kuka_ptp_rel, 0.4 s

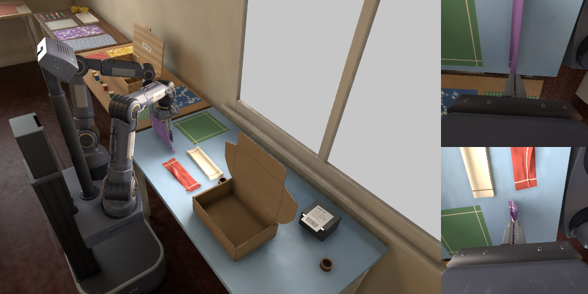R joints -57 31 -25 85 -4 78 127, 406 14 148, 0 -1 -100, -100 2 0, 2. L joints -17 11 -4 96 -19 79 -73, 411 201 147, 0 0 -100, -100 2 0, 2. Torso joints 344. Base. Camera -148 -1155 1070, 47 62 -63, 81 -58 3

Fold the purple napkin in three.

R: PTP_REL {A1 -2.13, A2 -1.73, A3 0.12, A4 6.35, A5 -0.40, A6 -4.16, A7 2.36}
R: GRIP(2.9)
L: PTP_REL {A1 0.10, A2 -2.68, A3 -0.02, A4 6.66, A5 -0.50, A6 -3.78, A7 1.28}
L: GRIP(2.9)
